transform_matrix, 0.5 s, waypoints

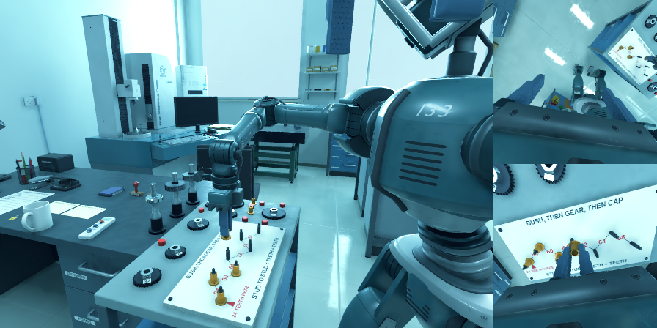R 423 -212 97, 0 0 -100, -43 -90 0, 15. L 341 240 491, 0 0 -100, 0 -100 0, 110. Base. Camera 462 427 445, -14 -96 -26, -99 14 0
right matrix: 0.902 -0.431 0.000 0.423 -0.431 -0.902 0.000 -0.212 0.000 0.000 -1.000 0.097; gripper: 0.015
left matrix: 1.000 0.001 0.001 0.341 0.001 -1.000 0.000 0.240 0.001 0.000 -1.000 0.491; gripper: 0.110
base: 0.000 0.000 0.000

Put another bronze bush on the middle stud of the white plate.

right matrix: 0.902 -0.432 0.000 0.422 -0.432 -0.902 0.005 -0.202 -0.002 -0.004 -1.000 0.082; gripper: 0.000
